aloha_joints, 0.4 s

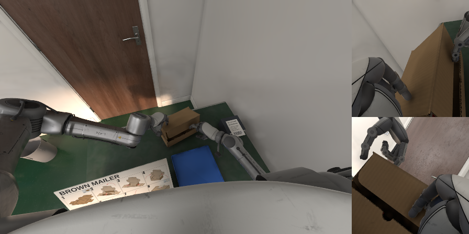R joints -14 25 -18 110 73 -28 -52, 469 -172 92, 38 44 -82, 65 50 57, 35, tips 13 15 134, 16 84 135, 7 47 81, -11 44 72. L joints 59 39 -106 111 4 -45 97, 490 1 146, -8 -12 -99, -84 55 0, 34, tips 13 -16 134, 16 -85 135, 6 -47 80, -11 -44 71. Torso joints 927. Base. Head -9 57. Camera 123 -11 832, 53 -8 -84, -15 -99 0
[1.023, 0.683, -1.854, 1.935, 0.072, -0.793, 1.685, 0.33, 0.013, -0.016, 0.134, 0.016, -0.085, 0.135, 0.006, -0.047, 0.080, -0.011, -0.044, 0.071, -0.237, 0.444, -0.317, 1.912, 1.276, -0.482, -0.911, 0.34, 0.013, 0.015, 0.134, 0.016, 0.084, 0.135, 0.007, 0.047, 0.081, -0.011, 0.044, 0.072, 0.927, 0.000, 0.000, 0.000, -0.150, 1.001]

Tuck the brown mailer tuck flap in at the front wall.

[0.970, 0.650, -1.854, 1.917, 0.026, -0.818, 1.690, 0.33, 0.012, -0.015, 0.134, 0.016, -0.086, 0.136, 0.006, -0.047, 0.080, -0.011, -0.044, 0.071, -0.250, 0.463, -0.320, 1.894, 1.333, -0.460, -0.969, 0.35, 0.013, 0.014, 0.134, 0.016, 0.083, 0.136, 0.007, 0.047, 0.080, -0.010, 0.044, 0.072, 0.927, 0.000, 0.000, 0.000, -0.152, 1.001]
